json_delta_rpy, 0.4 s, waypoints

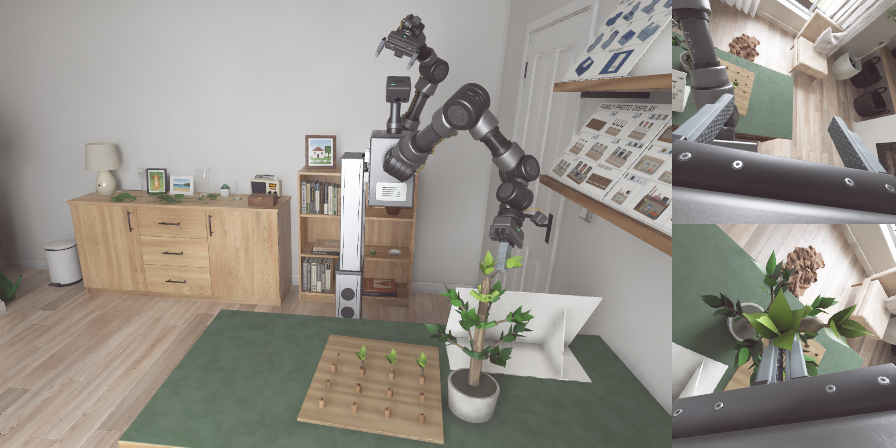R 325 -714 1206, -22 -58 -79, -56 -58 58, 5. L 30 -175 1753, -32 -74 -59, -93 13 35, 110. Base. Camera -5 -1763 1627, -10 95 -29, 99 10 1

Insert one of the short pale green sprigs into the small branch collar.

{"right": {"position": {"x": 23.2, "y": -34.3, "z": -13.7}, "rotation": {"roll": -5.0, "pitch": 3.1, "yaw": 4.2}, "grip": 0.00}, "left": {"position": {"x": -0.9, "y": -0.3, "z": 0.2}}, "base": {"forward": -0.1, "left": 0.1, "turn_left": 0.0}}
